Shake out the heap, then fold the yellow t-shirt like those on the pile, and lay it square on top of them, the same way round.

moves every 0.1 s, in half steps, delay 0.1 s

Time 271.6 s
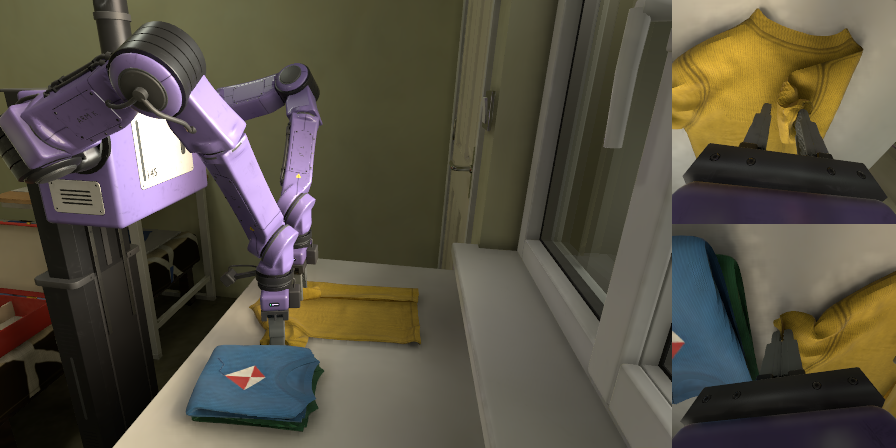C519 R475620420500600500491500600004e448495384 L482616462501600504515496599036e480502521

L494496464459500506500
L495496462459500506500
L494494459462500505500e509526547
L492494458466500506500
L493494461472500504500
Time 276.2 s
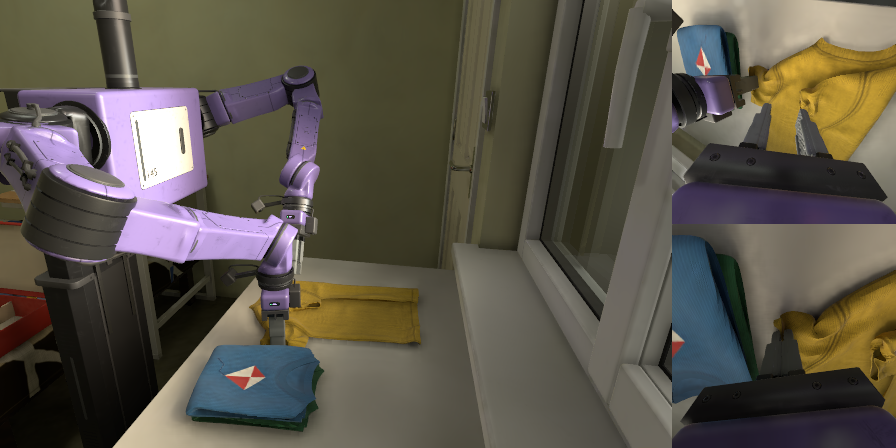C519 R475620420500600500491500600004e433532356 L480596453494590457518543588036e479502549

R503478511 L511488586503524488500e472504586
R502476513500502500500 L509490590504526489500e468510588
R502476513497504501500 L508490591504526489500
R500474512495506501500 L510492592504526489500
R501474514492506502500 L510492592504528489500
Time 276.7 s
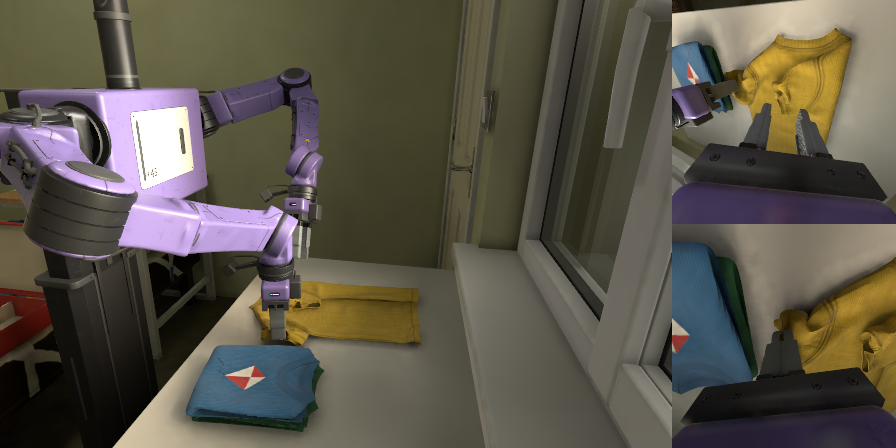C519 R475615423500600499493501600004e434530357 L482594470494591460536540584036e472503567

R500472516492506502500 L509494594504528489500
R499472521492506502500 L507496593504528489500e446520579
R502470524490508501500 L507498593505528487500e441528579
R502468532487508502500 L506498595505530487500
R504464540483510501500e546474548 L504500595507532488500
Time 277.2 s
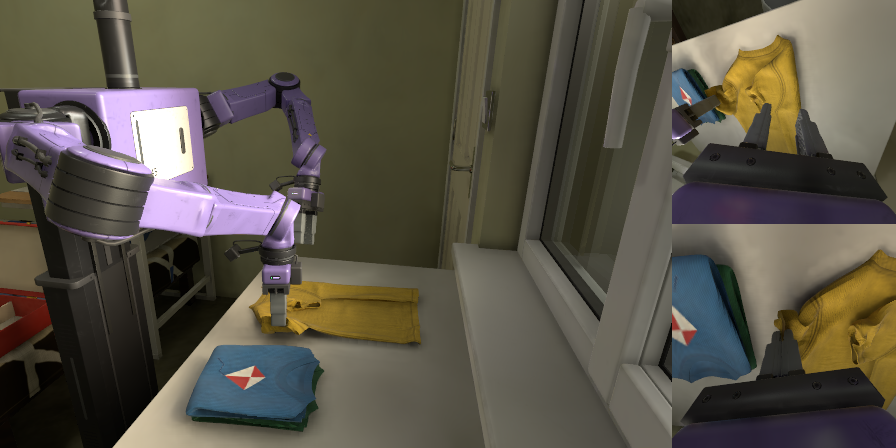C519 R475610426498600493498507600004e440525362 L484593489495593463554534577036e461507583

R505462550481510500500e552474561 L503500597507534488500
R506466560478510501500 L502502594507534488500
R507474567476510502500 L501500589508534486500
R505488573474512501500 L499502583507536488500
R507498579471512501500e557482623 L499502576505536487500
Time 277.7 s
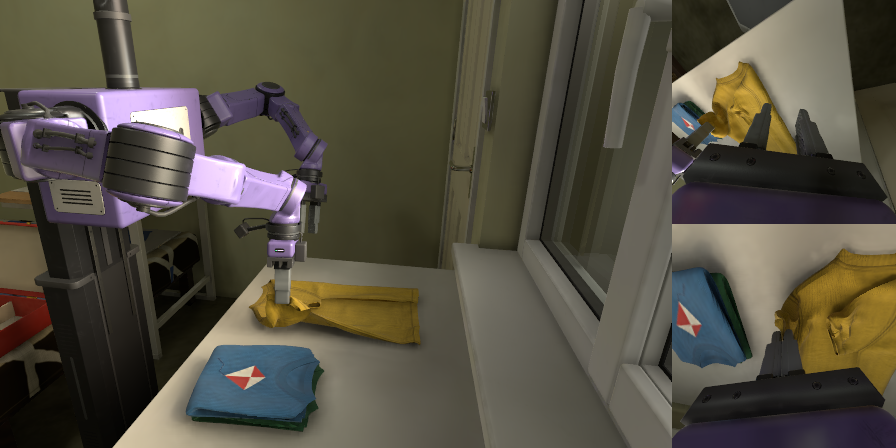C519 R476603437496598479504521598004e451519378 L484593507495595468573525563036e447514595

R507510579469512500500e551498633 L498500569505536487500
R508516580470512499500 L499500560504534489500e447536527
R508526577472512500500 L500500551506532490500
R505538573473512498500 L499502544505528491500
R506542564475510499500e507540616 L501500533504524493500
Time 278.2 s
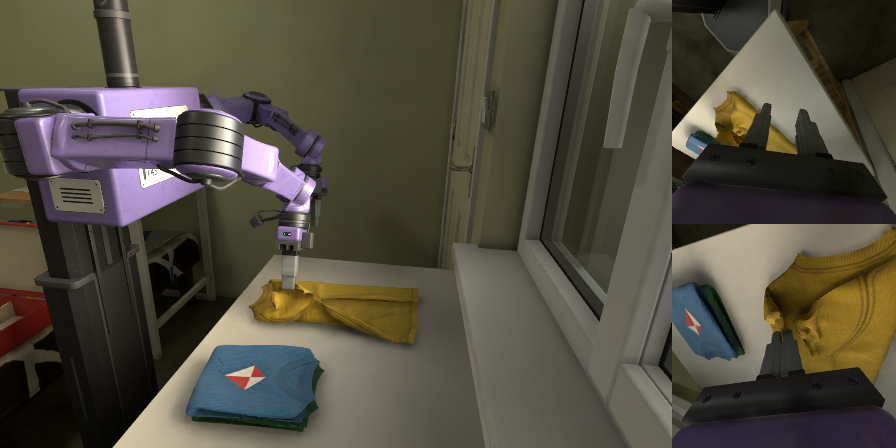C519 R478606452493592461512540591004e459521404 L484593520496596472588517545036e436521600

R504542551480508498500 L500500523503520495500
R503534537487506499500 L501500514502514497500
R502522520
hold
hold
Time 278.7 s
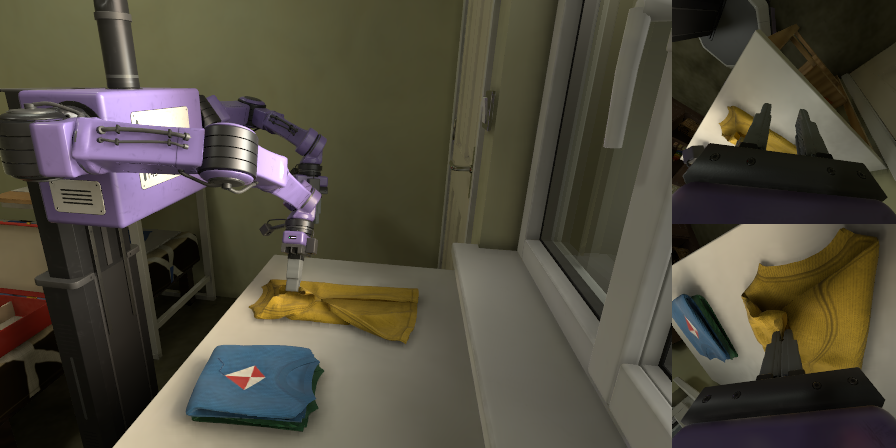C519 R479613461492587451517550585004e459527418 L484593524496597474593513535036e433523601

hold
hold
R502500501499502497500
R503500502498506496500
R507500504497512493500
R510500506496516491500
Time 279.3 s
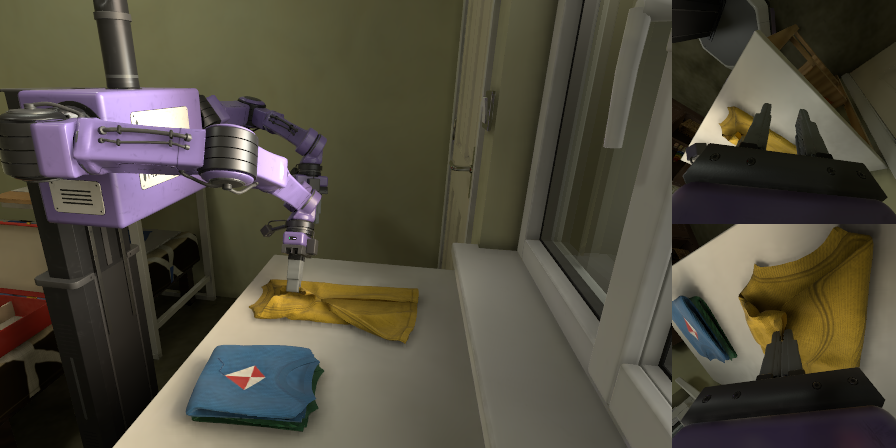C519 R479613461492586450520550584004e459527419 L484593524496597474593513535036e433523601

R512498507494518490500
R514498508494518490500
R514498508494518490500
R512500507496518488500
R511500504496516491500
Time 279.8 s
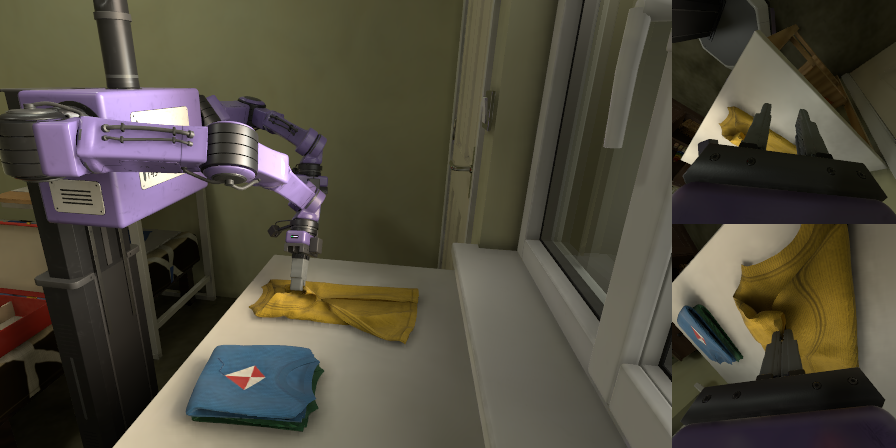C519 R482613463492585448533551579004e458526423 L484593524496597474593513535036e433523601

R509500505498512492500e498504511
R505500503499508495500e499504506
hold
hold
hold
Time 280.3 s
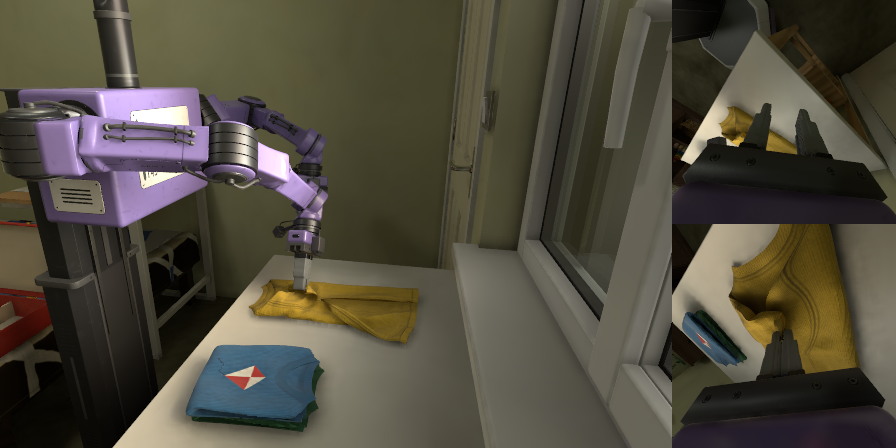C519 R483613464492585448540551576004e458527425 L484593524496597474593513535036e433522601

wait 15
R501500503
R500500507
R501500510
R502502513
hold
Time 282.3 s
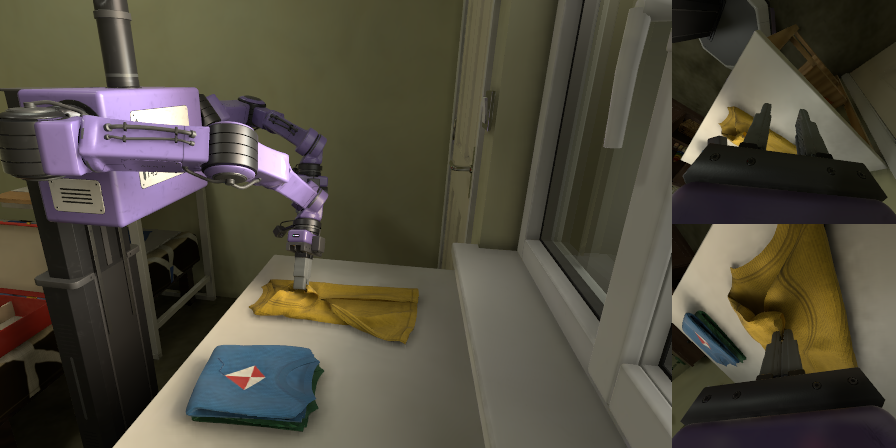C519 R483613465492585448540551576004e457527426 L484593524496597474593513535036e433522601

hold
hold
hold
R500498500500500500528
hold
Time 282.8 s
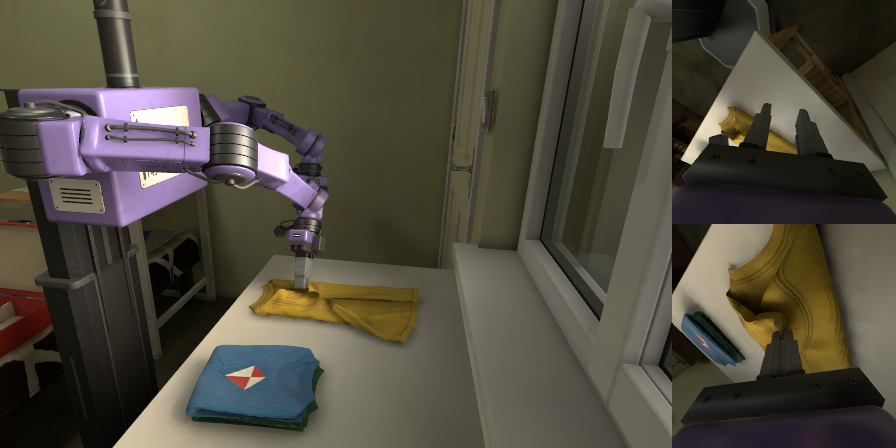C519 R483614466492585448540551576021e457527427 L484593524496597474593513535036e433522601

hold
R500500500
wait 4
R500492507503500499500 L512500496500504500500
R502482515507500500500 L528502491501506498500
R506466522513500498500e504484481 L549502485500510496500
